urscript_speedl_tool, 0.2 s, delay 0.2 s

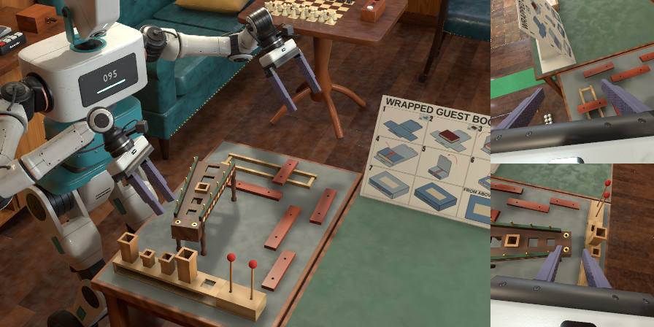R -213 1014 1306, 54 81 -21, -37 0 -93, 46. L 161 945 1712, 50 79 -36, -58 0 -82, 128. Base. Camera 1196, -1 57 82, 100 1 0

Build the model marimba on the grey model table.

speedl(in_tool([-0.095, 0.120, 0.116, -0.04, 0.01, 0.08]), a=5) # right
rq_move(164) # right
speedl(in_tool([0.000, 0.000, 0.000, 0.00, 0.00, 0.00]), a=5) # left
rq_move(0) # left
set_base([0.000, 0.000, 0.00])
